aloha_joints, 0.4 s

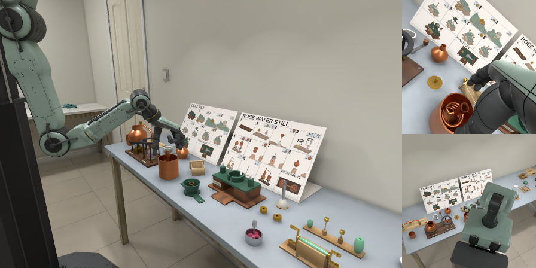R joints -16 1 120 17 -88 -25, 499 199 139, 0 0 -100, 70 71 0, 106, tips 20 -7 149, 31 118 150, 9 118 150, -13 48 80. Torso joints 674. Base. Camera 740 -779 486, -9 96 -27, 100 9 -1
[-0.278, 0.026, 2.093, 0.298, -1.540, -0.433, 0.92, 0.020, -0.007, 0.149, 0.031, 0.118, 0.150, 0.009, 0.118, 0.150, -0.013, 0.048, 0.080, 0.674, 0.000, 0.000, 0.000]

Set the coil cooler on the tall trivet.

[-0.278, -0.013, 2.004, 0.301, -1.417, -0.471, 0.92, 0.020, -0.007, 0.149, 0.031, 0.118, 0.150, 0.009, 0.118, 0.150, -0.013, 0.048, 0.079, 0.674, 0.000, 0.000, 0.000]
